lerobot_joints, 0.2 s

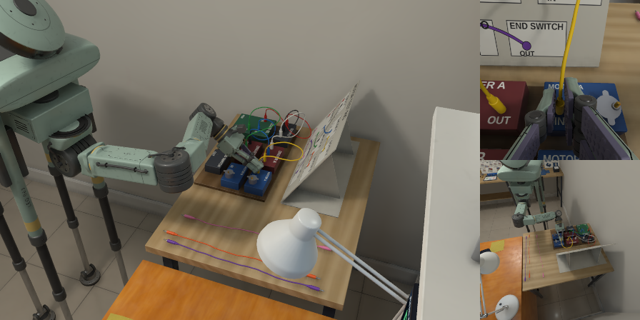R joints -1 100 -95 120 -133 99 108, 622 403 77, 78 15 -60, 21 -98 2, 9. Torso joints 582. Base. Camera 1243 -664 1059, -43 66 -61, 84 54 0
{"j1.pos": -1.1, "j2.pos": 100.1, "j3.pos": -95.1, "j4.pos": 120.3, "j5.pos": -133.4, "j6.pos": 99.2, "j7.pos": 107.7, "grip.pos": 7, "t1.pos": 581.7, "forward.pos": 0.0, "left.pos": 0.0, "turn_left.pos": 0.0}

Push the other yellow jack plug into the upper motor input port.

{"j1.pos": -1.1, "j2.pos": 99.5, "j3.pos": -95.7, "j4.pos": 119.8, "j5.pos": -133.4, "j6.pos": 98.4, "j7.pos": 107.6, "grip.pos": 0, "t1.pos": 581.1, "forward.pos": 0.0, "left.pos": 0.0, "turn_left.pos": 0.0}
